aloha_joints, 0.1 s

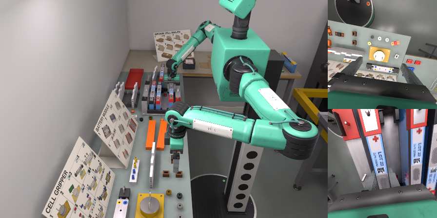R joints 41 84 -81 116 -116 58 -50, 366 -470 115, 0 -1 -100, 100 0 0, 32. L joints 87 102 -90 127 89 -87 26, 354 502 353, 0 0 -100, 0 100 0, 110. Torso joints 867. Base. Camera 388 1228 1056, 2 -84 -55, -100 -3 1
[1.516, 1.777, -1.570, 2.222, 1.547, -1.516, 0.446, 1.00, 0.716, 1.465, -1.416, 2.026, -2.020, 1.005, -0.874, 0.29, 0.867, 0.000, 0.000, 0.000]

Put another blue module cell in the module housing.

[1.514, 1.780, -1.572, 2.222, 1.546, -1.513, 0.443, 1.00, 0.714, 1.464, -1.415, 2.029, -2.024, 1.011, -0.870, 0.20, 0.868, 0.000, 0.000, 0.000]
